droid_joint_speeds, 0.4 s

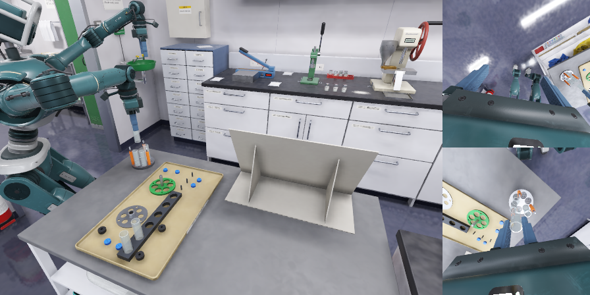R joints 115 56 -109 116 -77 86 54, 402 -233 191, 0 -1 -100, -6 100 -1, 23. L joints 119 30 -89 59 -75 115 -147, 530 233 405, 0 0 -100, 0 -100 0, 110. Torso joints 371. Base. Camera 388 -1202 592, 33 81 -49, 92 -38 -2

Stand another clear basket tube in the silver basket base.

[-0.12, -0.30, 0.04, -0.03, -0.03, -0.12, 0.26, 0.83, 0.00, 0.00, 0.00, 0.00, 0.00, 0.00, 0.00, 0.00, 0.000, 0.000, 0.000, 0.000]
